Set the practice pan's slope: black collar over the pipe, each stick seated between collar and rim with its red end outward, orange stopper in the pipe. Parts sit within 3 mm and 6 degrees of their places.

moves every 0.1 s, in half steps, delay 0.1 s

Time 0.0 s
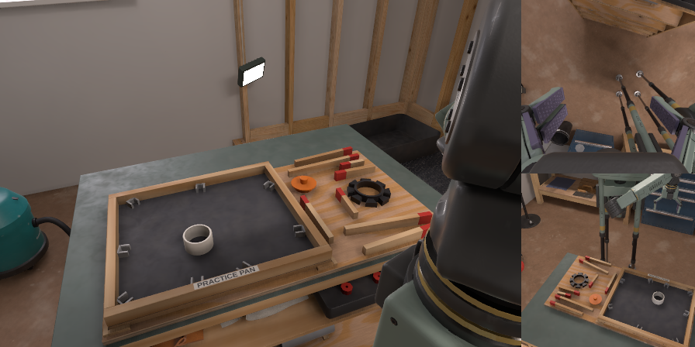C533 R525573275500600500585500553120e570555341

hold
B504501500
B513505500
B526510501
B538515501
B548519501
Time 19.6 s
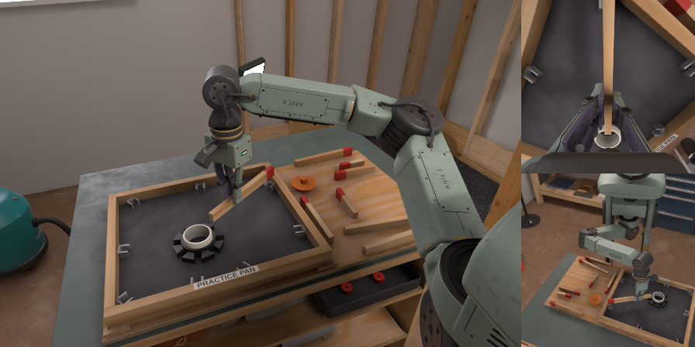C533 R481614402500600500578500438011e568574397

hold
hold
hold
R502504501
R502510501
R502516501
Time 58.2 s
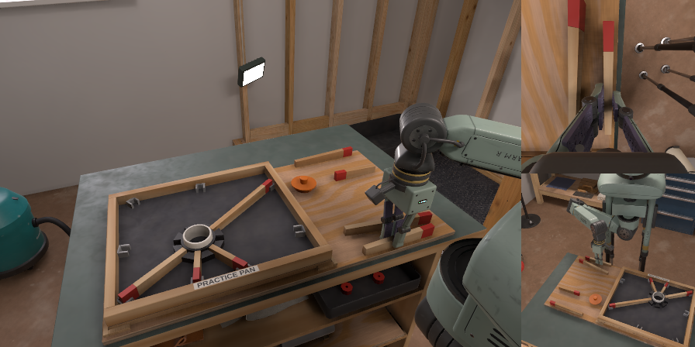C533 R565626378500600500531500405011e647584345

R500454500
R497444500
R486440504500496500500
R472446508500490500500
R451464514500482500500e464464545
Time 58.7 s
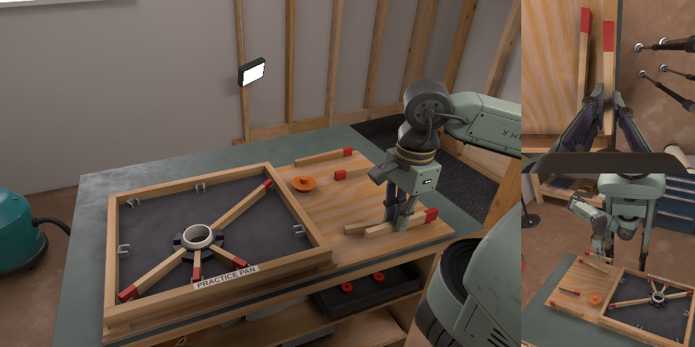C533 R564612379500600500533500406011e643577348

R435484518500476500500e454468560
R415496522500468500500e438472579
R400500528500462500500
R387500530500458500500
R385500530500458503500
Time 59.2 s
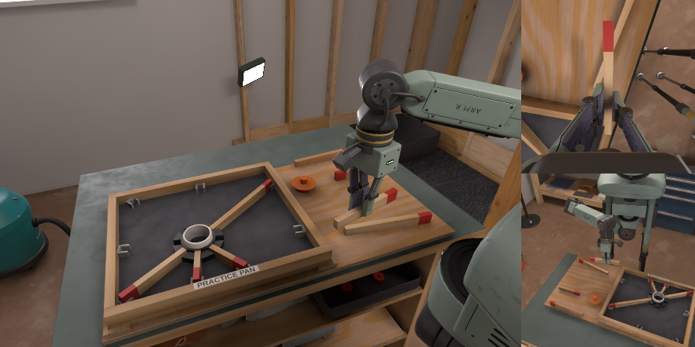C533 R542609385501600499558499419011e625569370

R383500532500456503500
R382502533502456501500
R379502533502456501500
R380500532503456503500
R380500532500454503500
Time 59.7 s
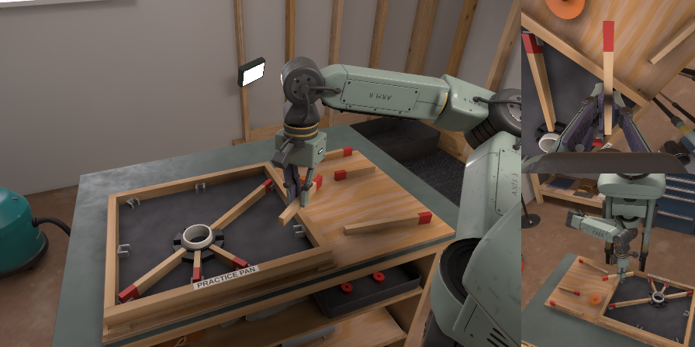C533 R510609393501600499586499448011e595568389

R382502533500454503500
R382508533502456501500
R382512533503456503500
R389516531503458503500
R402518529502464501500
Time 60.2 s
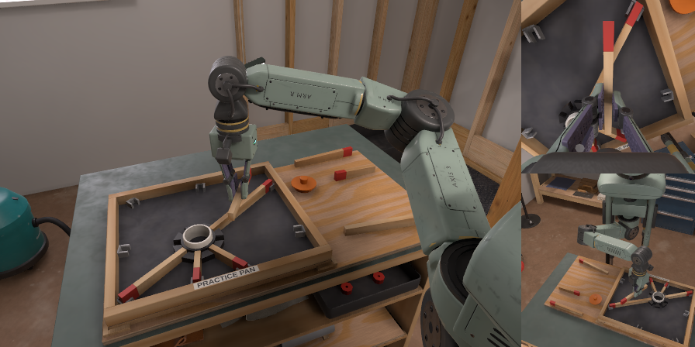C533 R479610402501600499599499487011e563572396

R420518523502470501500
R438516518502476501500
R457512513500482503500
R475510510502490501500
R490506505502496501500
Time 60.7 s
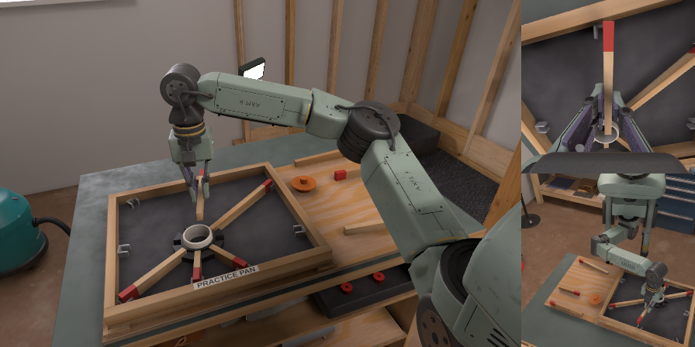C533 R461614406500600499599500510011e547576395

R497502503
hold
hold
R500504500
R500510500
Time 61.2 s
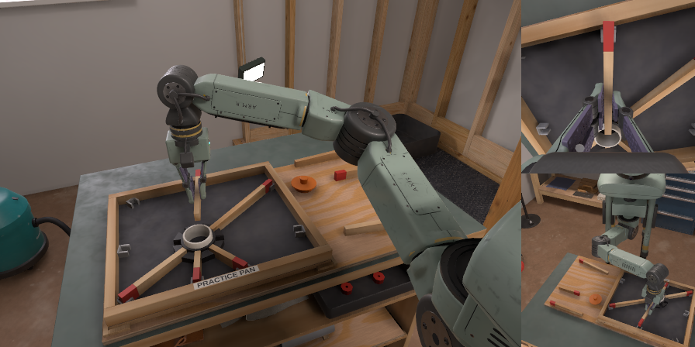C533 R460614407500600500599500511011e547576395

R500516503
R502518501
R500518500
R500518500
R500516500
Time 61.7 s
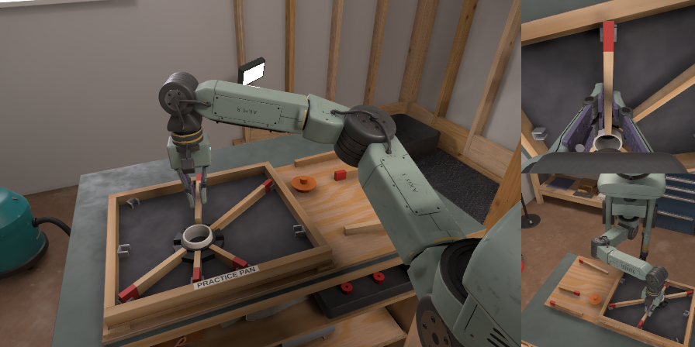C533 R460618407500600500599500511011e548578396

R501514498
R501514498
R500512500
R500510500
R500508500
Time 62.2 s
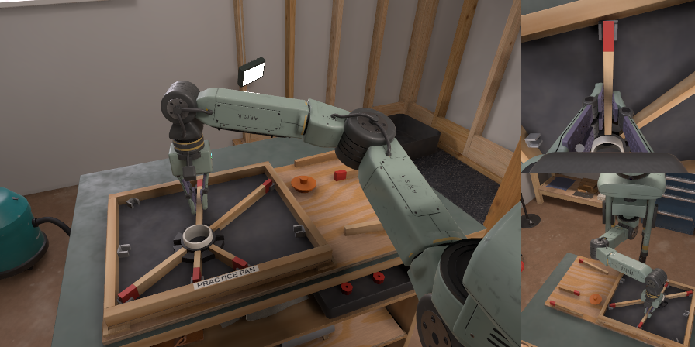C533 R460623407500600500599500511011e548580397

hold
hold
R500500500500500500511
hold
hold
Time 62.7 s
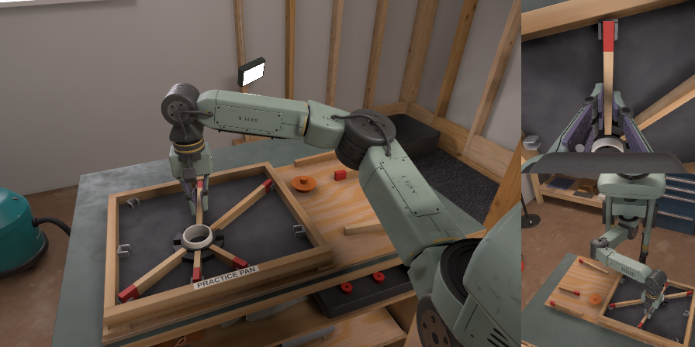C533 R460623407500600500599500511012e548580397

hold
hold
hold
R500488500
R500474500
R500458500
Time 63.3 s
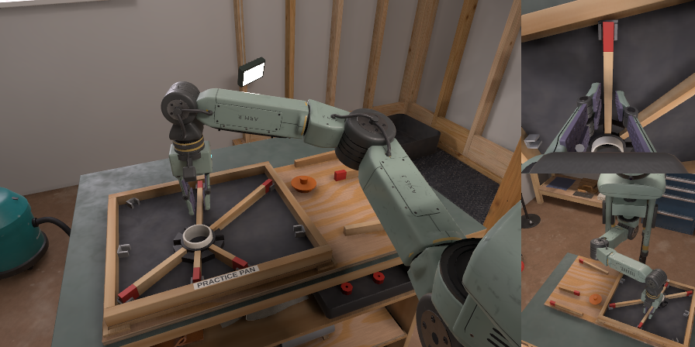C533 R460621407500600500599500511022e548579396

R504450501500502500503
R518454507500508500503
R534466513500514500503
R551482520500520500500
R569494525500526500500e564488505
